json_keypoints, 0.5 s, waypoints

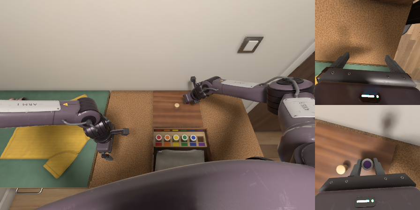R 597 -331 44, 42 5 -91, 13 -99 0, 35. L 371 139 137, 0 0 -100, -97 23 0, 110. Base. Camera 125 -17 799, 53 -12 -84, -23 -97 0
{"right": {"points": [546.9, -337.0, 153.1, 593.5, -303.1, 44.2, 600.5, -358.0, 44.2]}, "left": {"points": [371.5, 139.1, 256.9, 308.0, 153.9, 137.0, 434.5, 124.0, 136.8]}, "base": [0.0, 0.0, 0.000]}

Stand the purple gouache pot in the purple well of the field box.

{"right": {"points": [547.7, -336.8, 153.0, 594.4, -306.2, 44.1, 600.5, -354.1, 44.0]}, "left": {"points": [371.4, 139.1, 256.9, 307.9, 153.9, 137.1, 434.4, 123.9, 136.8]}, "base": [0.0, 0.1, 0.000]}
